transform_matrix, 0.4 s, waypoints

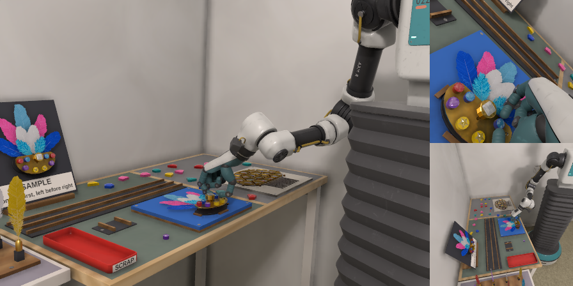R 295 -419 38, 0 0 -100, 59 -81 0, 7, tips 18 31 107, 18 61 108, 7 44 68, -10 42 60, -21 40 55. Base. Camera 843 558 391, -48 -86 -18, -88 48 4
matrix: 0.811 0.585 -0.001 0.295 0.585 -0.811 0.004 -0.419 0.001 -0.003 -1.000 0.038; gripper: 0.007; thumb: 0.018 0.031 0.107; index: 0.018 0.061 0.108; middle: 0.007 0.044 0.068; ring: -0.010 0.042 0.060; little: -0.021 0.040 0.055
base: 0.000 0.000 0.000

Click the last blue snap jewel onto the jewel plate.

matrix: 0.811 0.586 0.000 0.294 0.586 -0.811 0.004 -0.419 0.002 -0.003 -1.000 0.047; gripper: 0.008; index: 0.018 0.063 0.108; middle: 0.007 0.044 0.073; ring: -0.010 0.040 0.063; little: -0.021 0.040 0.057
